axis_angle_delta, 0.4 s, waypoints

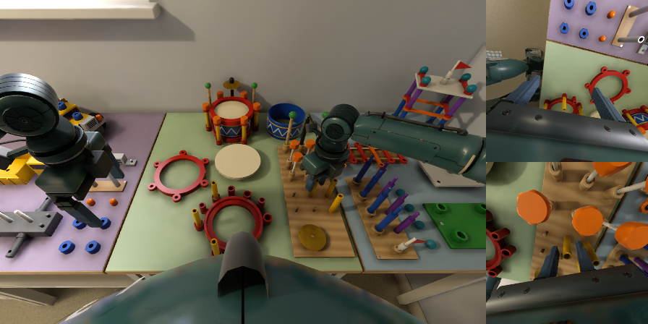R 463 -200 63, 0 0 -100, 50 -87 0, 32. L 343 269 185, 1 -1 -100, 100 0 1, 100. Base. Head 0 48. Camera 108 0 546, 67 0 -74, 0 -100 0

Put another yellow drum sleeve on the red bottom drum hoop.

right position: 0.0 0.0 -0.2; rotation: 0.16 -0.23 0.96 0.6; gripper: 0.8
left position: 0.0 0.0 0.0; rotation: -0.66 0.28 -0.70 0.4
base: 0.0 0.0 0.0
head: 0.2 -0.5
